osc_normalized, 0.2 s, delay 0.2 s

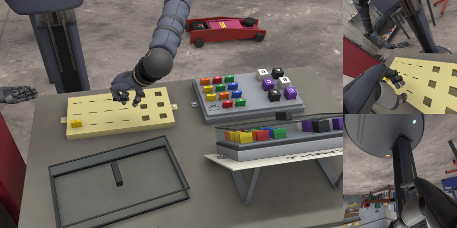R 60 -171 683, 5 98 20, -58 19 -80, 96, tips 15 -12 123, 21 106 124, 4 106 125, -13 107 122, -28 104 102. L 540 185 965, -3 -2 -100, 71 70 -4, 17, tips 15 -31 124, 23 -63 126, 6 -63 125, -10 -40 66, -21 -39 59. Base. Camera 1305 79 1666, -68 21 -70, 29 96 0

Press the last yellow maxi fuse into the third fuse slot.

[0.000, 0.000, 0.000, 0.000, 0.000, 0.000, -1.00, 0.000, 0.000, 0.000, 0.000, 0.000, 0.000, 0.000, 0.000, 0.000, 0.000, 0.000, 0.000, 0.000, 0.000, 0.000, -0.042, -0.268, -0.005, -0.002, 0.000, -0.480, 0.65, 0.000, 0.000, 0.000, 0.000, 0.000, 0.000, 0.000, 0.000, 0.000, 0.000, 0.000, 0.000, 0.000, 0.000, 0.000, 0.000, 0.000, 0.000]
